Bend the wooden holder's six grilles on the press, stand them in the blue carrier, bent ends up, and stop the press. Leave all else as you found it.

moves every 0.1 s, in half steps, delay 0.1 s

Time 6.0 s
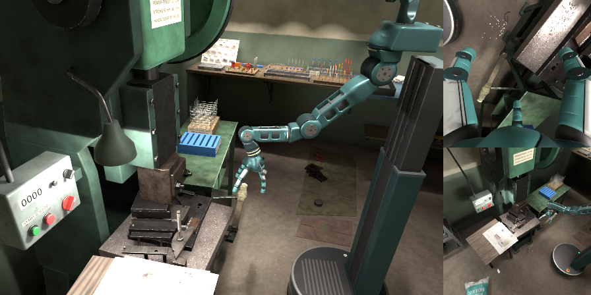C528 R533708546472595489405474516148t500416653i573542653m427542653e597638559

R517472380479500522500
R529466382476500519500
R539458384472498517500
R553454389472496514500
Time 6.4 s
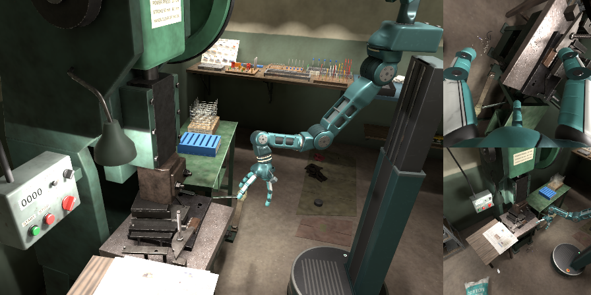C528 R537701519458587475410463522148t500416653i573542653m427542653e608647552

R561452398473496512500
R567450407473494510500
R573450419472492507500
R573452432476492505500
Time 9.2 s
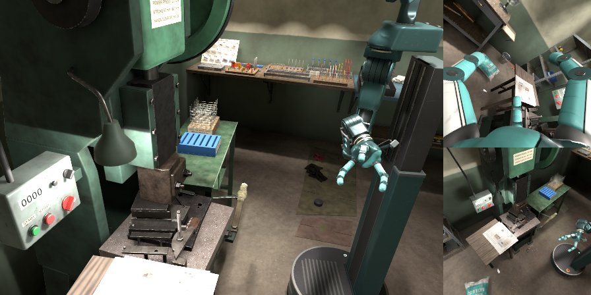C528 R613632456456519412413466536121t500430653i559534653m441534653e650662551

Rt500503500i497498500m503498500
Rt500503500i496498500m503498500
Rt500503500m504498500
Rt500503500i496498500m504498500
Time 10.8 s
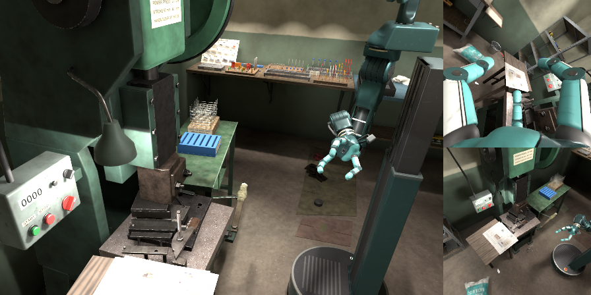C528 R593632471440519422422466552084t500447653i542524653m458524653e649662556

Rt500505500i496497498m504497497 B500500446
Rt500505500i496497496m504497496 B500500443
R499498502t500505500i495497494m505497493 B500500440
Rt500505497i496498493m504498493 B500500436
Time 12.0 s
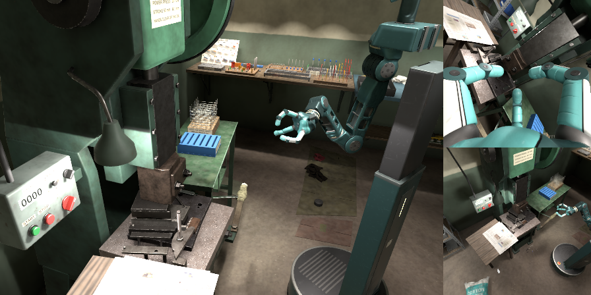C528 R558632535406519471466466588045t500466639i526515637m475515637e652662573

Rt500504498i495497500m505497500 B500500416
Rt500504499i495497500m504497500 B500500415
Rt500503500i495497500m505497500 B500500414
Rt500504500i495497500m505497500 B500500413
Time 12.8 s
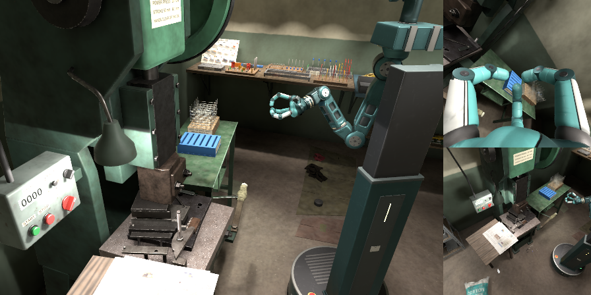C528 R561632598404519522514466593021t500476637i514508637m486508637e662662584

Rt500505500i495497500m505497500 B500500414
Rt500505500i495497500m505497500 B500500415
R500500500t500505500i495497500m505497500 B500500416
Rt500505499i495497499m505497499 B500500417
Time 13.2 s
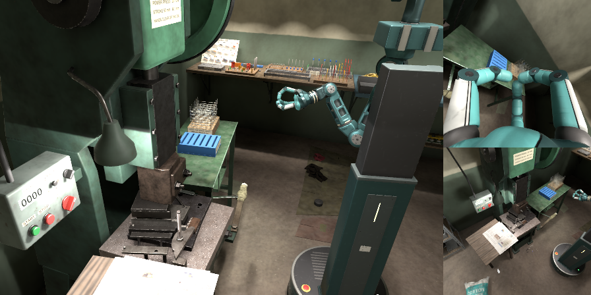C528 R575632627413519545538466586008t500482637i509505637m492504637e668662587

Rt500505500 B500500419
Rt500505500 B500500421
Rt500505500i496498498 B500500423
Rt500505500 B500500426
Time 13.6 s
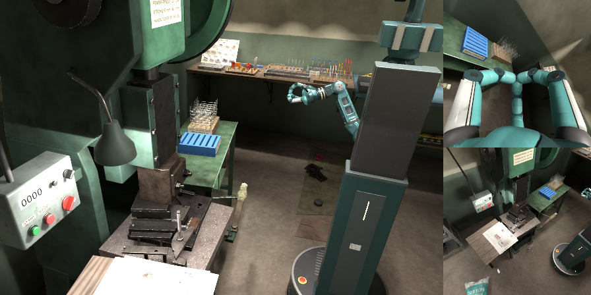C528 R594632649427519565558466574002t500489637i508504638m494504638e675662588

Rt500505500 B500500428
Rt500501499i497498498 B500500430
Rt500502498i494497496m505497496 B500500433
B500500437
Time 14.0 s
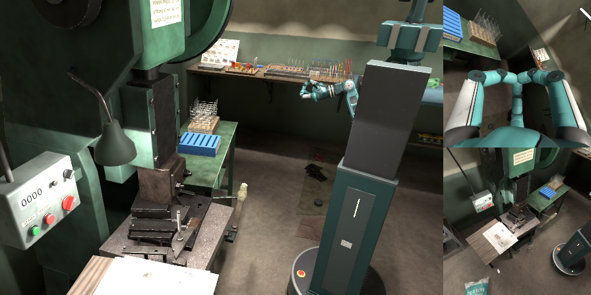C528 R613632664440519578571466562000t500492637i507504638m494504638e682662588

B500500441
B500500444
Ri495497496 B500500447
B500500451
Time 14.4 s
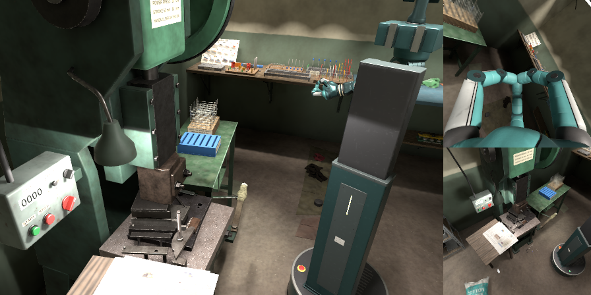C528 R636632674458519589582466546000t500491637i507504638m494504638e687662587

B500500455
R498500499 B500500459
Ri496498497m504498497 B500500463
B500500467
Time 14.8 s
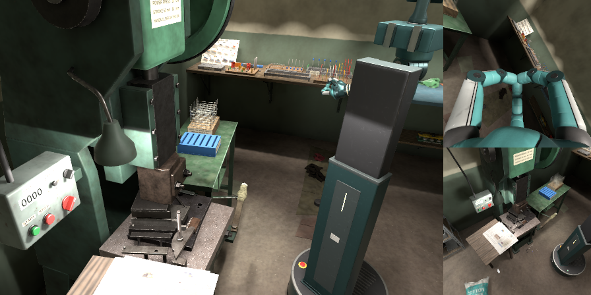C528 R651632679470519593587466535000t500491637i507504638m494504638e691662585

B500500472
Ri496498496 B500500476
B500500481
B500500485
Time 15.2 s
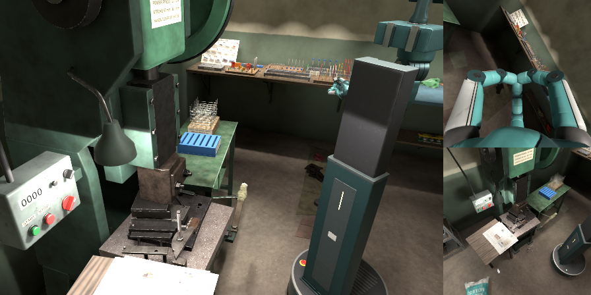C528 R661632681478519596590466528000t500491637i507504638m494504637e693662584

R497500500 B500500490
Rm503498497 B500500494
Ri497498497 B499500499
B495500503
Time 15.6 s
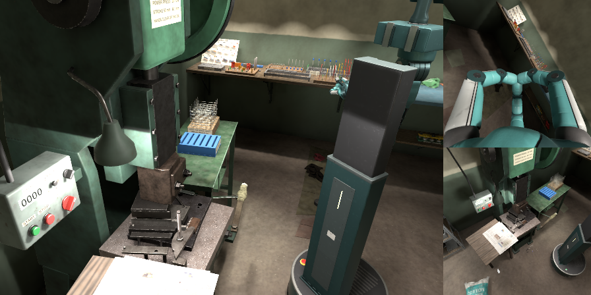C528 R664632681480519596591466525000t500492636i507504637m494504637e694662583

B490500508
B484500513
B479500517
B473499520
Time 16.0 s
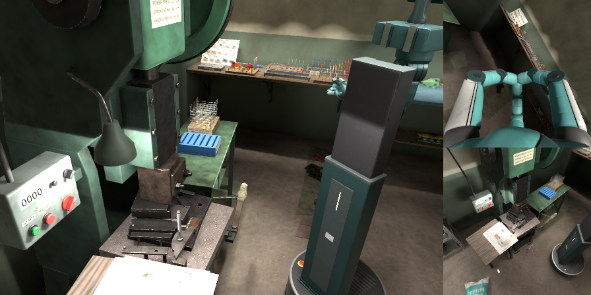C528 R657632678478519596590466528000t500492636i507504637m494504637e690662581

B468499524
Rm503498497 B462499526
B458499529
B453499534
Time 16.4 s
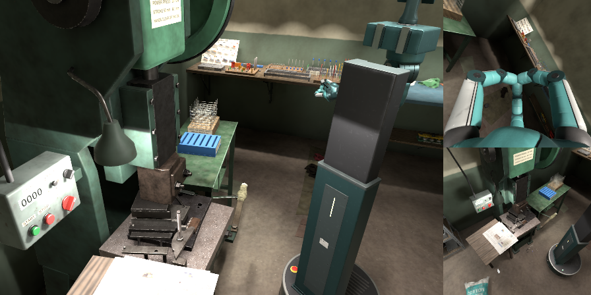C528 R639632670472519594588466533000t500492636i507504637m494504637e677662575

B449498537
B445498540
B442498542
B438497544
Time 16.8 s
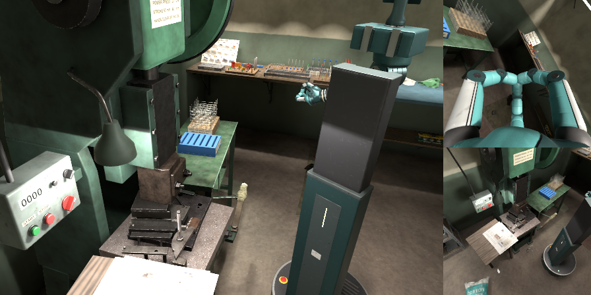C528 R604632650460519590583466544000t500492636i507504637m494504637e657662562

B435497547
Rm503499497 B433497548
R498498496i497499497 B431497549
B429496551
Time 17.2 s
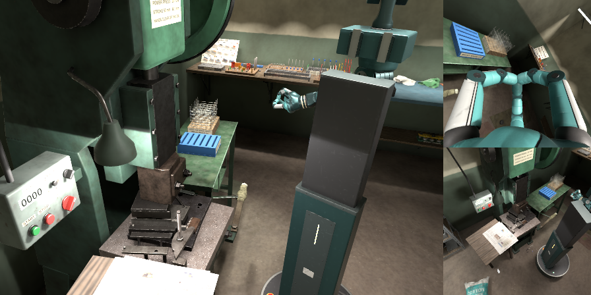C528 R569632621447519583576466556000t500492636i507504637m493504637e634662543

B427496552
B427496552
B426496551
B426496552
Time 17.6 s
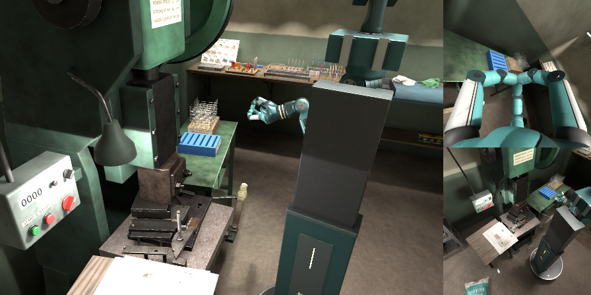C528 R534632584435519573566466567000t500492636i507504637m493504636e612662518

B427496551
B428496551
B429496550
B431496549
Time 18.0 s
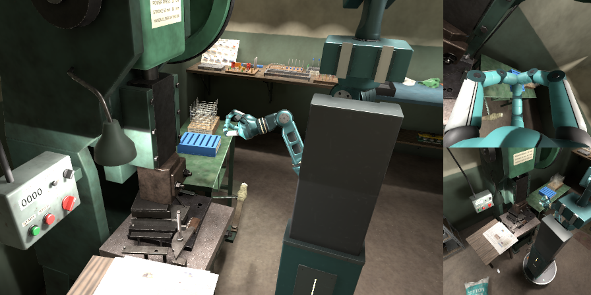C528 R506632542424519562554466577000t500492636i507504637m493504636e593662489

B434497547
B436497544
R503500502m503498498 B439497543
B442497541
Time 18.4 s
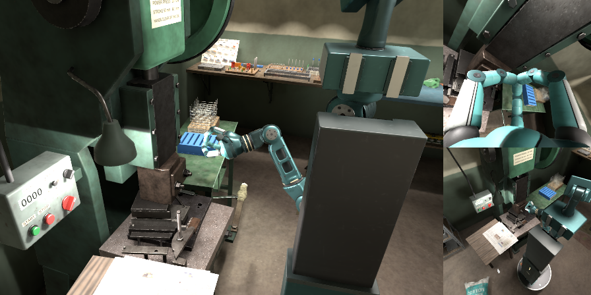C528 R487632500416519550542466584000t500492636i507504637m493504636e581662460

B446497538
B450498535
B454498531
B458498527
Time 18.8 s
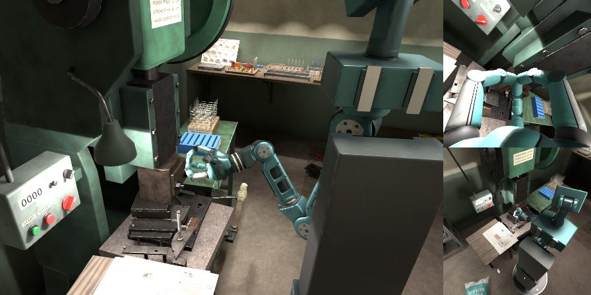C528 R476632465410519540532466588000t500492636i507504637m493504636e574662435

B463499524
B469499519
B474499516
R502500507 B480499512
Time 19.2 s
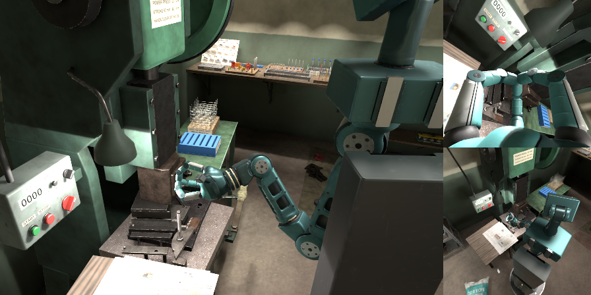C528 R472632440407519533525466591000t500492636i507504637m493504636e571662417

B485499508
B491499505
B496499502
hold
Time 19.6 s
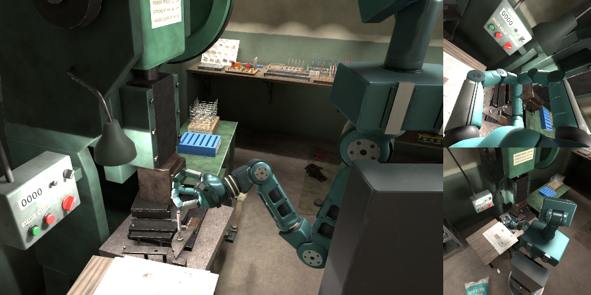C528 R471632432407519531523466591000t500492636i507504637m493504636e570662410

hold
hold
R498500499
hold
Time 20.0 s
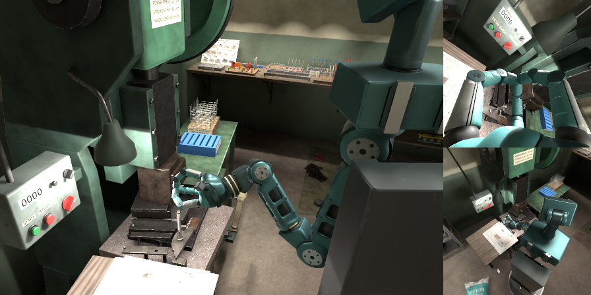C528 R471632433407519531523466591000t500492636i507504637m493504636e570662410

hold
hold
hold
B500500500
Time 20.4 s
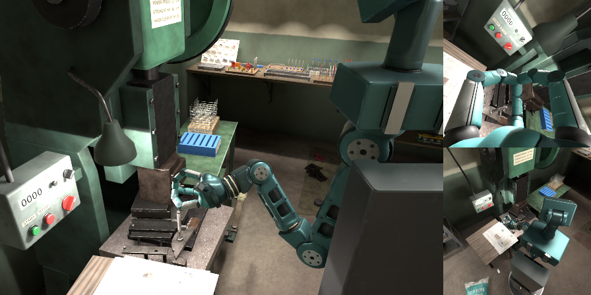C528 R471632433407519530523466591000t500492636i507504637m493504636e570662410

R500504500
R500512500e500512500
R500520500e499524502
R500528500e497532500
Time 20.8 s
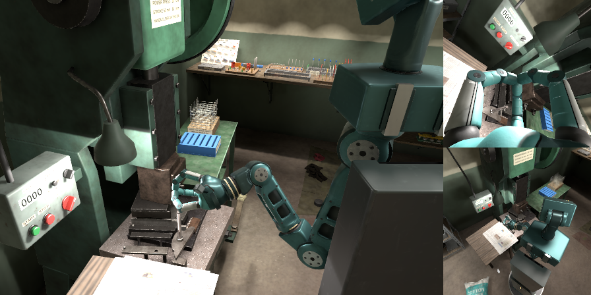C528 R471634433407519530523466591000t500492636i507504637m493504636e571663410

R500536500e500538500
R500546500e504542498
R500552500e508542496
R500546500e504542498
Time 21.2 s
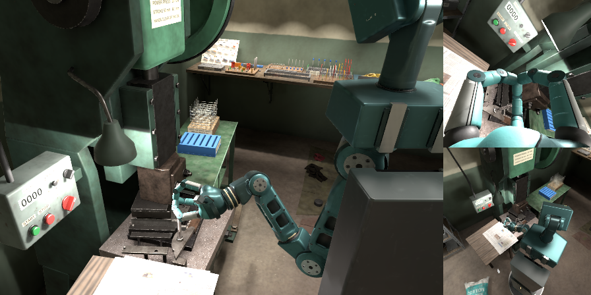C528 R471643433407519530523466591000t500492636i507504637m493504636e571671410

R500542500e501542498
R500542500e500540500
R500542500e501540498
R500538500e500540500
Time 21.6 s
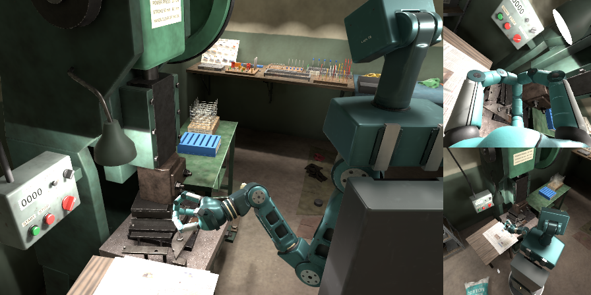C528 R470652433407519530523466591000t500492636i507504637m493504636e572680409

R501536498e499540502
R501540498e500540500
R500540500e500540500
R500538500e499540502
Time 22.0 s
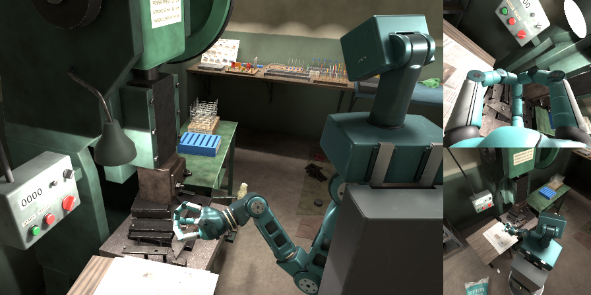C528 R471662432407519530523466591000t500492636i507504637m493504636e572688409

R502540501e500540500
R500540500e500540500
R500538500e499540502
R500540500e500540500
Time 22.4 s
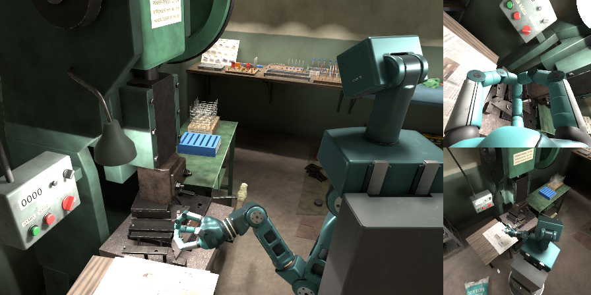C528 R471670433407519530523466591000t500492636i507504637m493504636e572697409

R500540500e500540500
R500540500e500540500
R500540500e500540500
R500540500e500540500
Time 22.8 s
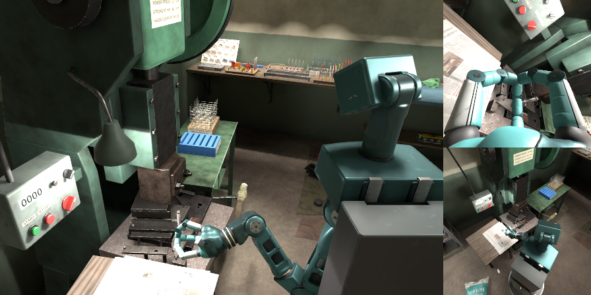C528 R471678433407519530523466591000t500492636i507504637m493504636e572706409

R500538500e499540502
R500538500e499540502
R500540500e499540502
R500542500e500542500
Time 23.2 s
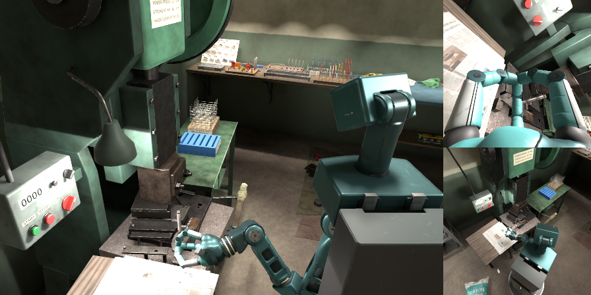C528 R471688433407519530523466591000t500492636i507504637m493504636e572715409

R500542500e500542500
R500538500e497542500
R500530500e492540504
R500522500e492532504
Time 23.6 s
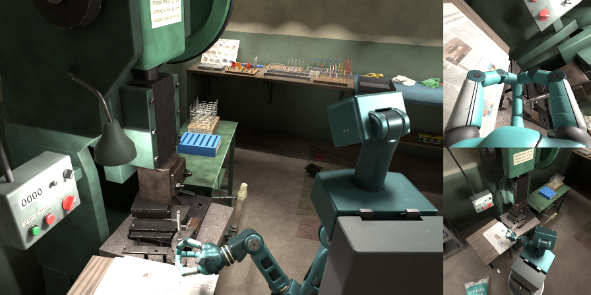C528 R471696433407519530523466591000t500492636i507504637m493504636e571724409

R500512500e496518502
hold
hold
R483496500502498501500
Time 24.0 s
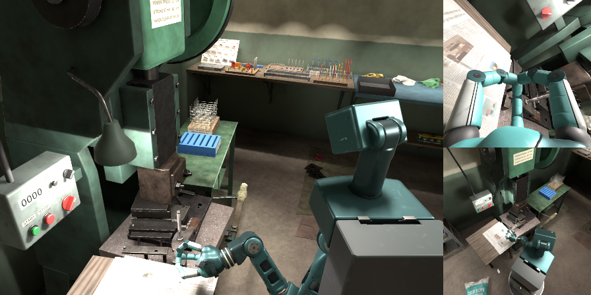C528 R471698433407519530523466591000t500492636i507504637m493504636e570728410

R458490499
R424482495503498502500
R393474493505496506500
R378466489507496508500
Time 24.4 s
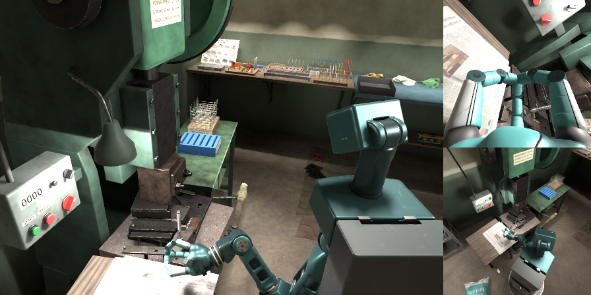C528 R458695432406517529522465591000t500492636i507504637m493504636e562727413

R374460485506496505500
R374456481508498503500
R377456481508498503500
R380456480508500503500i497498498
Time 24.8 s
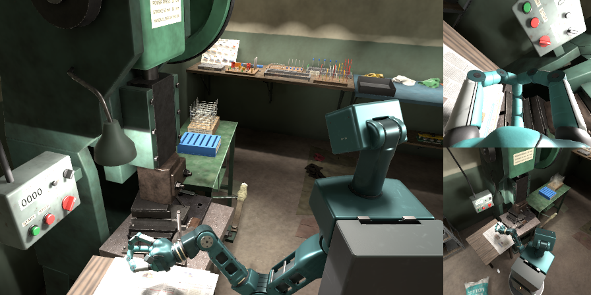C528 R431686429405511528522461589000t500492636i507504637m493504636e541718416

R382454477509500502500
R388452473510502500500
R394452475510502500500
R405452477507502500500
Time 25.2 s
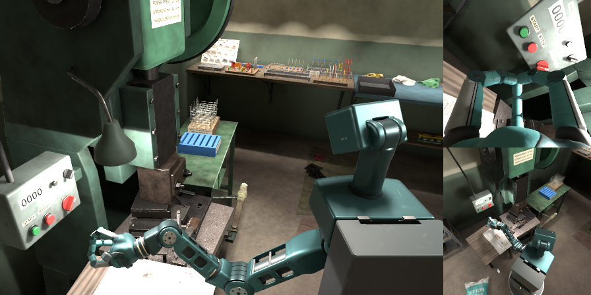C528 R406676424405509530523455586000t500492636i507504637m493504637e521703414

R418456476507502500500
R442466481506502499500
R464478488506502499500
R484490495503500500500
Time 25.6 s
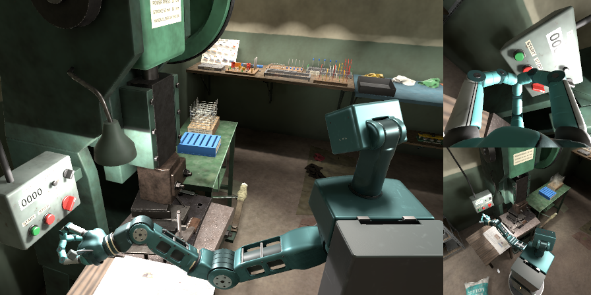C528 R390668420405507532524451584000t500492636i507504637m493504637e508686411

hold
hold
hold
hold
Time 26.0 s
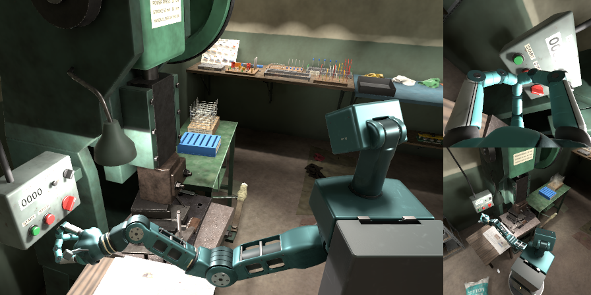C528 R389667419405507532524450583000t500492636i507504637m493504637e506684410

hold
R500500503
B501500502
R502500501500502500500 B503500505
R503500500 B504500508
B505500511
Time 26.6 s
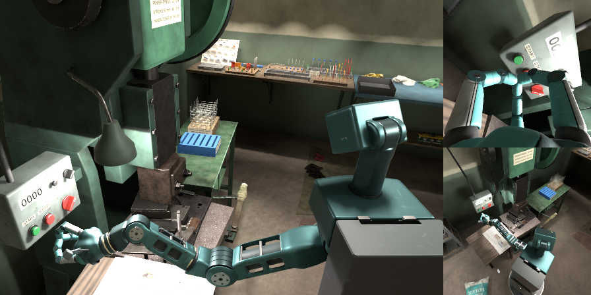C528 R389667419405507532524450583000t500492636i507504637m493504637e506684411

R504500505500502500500 B506500513
R506500509500504500500 B507500515
R506500515500506500500 B508500517
R507500518500506500500 B510500518
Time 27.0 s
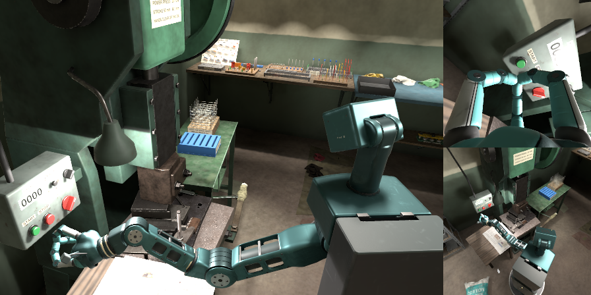C528 R388667416405507530522450584000t500492636i507504637m493504637e506684410

R509500522500506500500 B510500520
R511500526500506500500 B511500521
R511498526500508500500 B511500522
R510500527500508500500 B512500523
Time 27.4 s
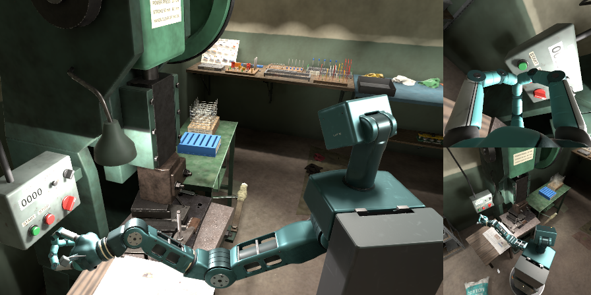C528 R388667413404507529521450584000t500492636i507504637m493504637e505686411

R510500530500508500500 B512500524
R510500533500508500500 B512500524
R511500536500510500500 B512500524
R511500538500510500500 B512500524
